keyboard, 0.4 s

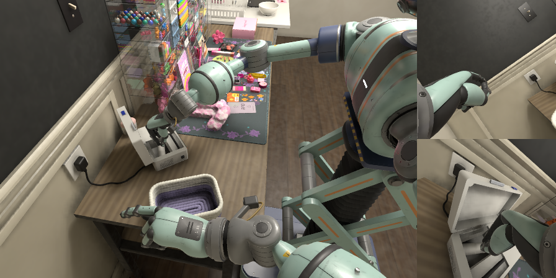R -180 666 646, 0 100 -1, -92 0 39, 0, tips 15 39 124, 16 54 126, 6 44 74, -10 40 66. L -115 480 221, -60 79 11, 78 61 -15, 0, tips 33 -78 94, 29 -110 121, 5 -41 64, -10 -37 59. Camera 731, -1 71 71, 100 1 0

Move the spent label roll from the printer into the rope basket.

R> a1 f5 s1 z13 thumb 0 -15 0 index -2 16 0
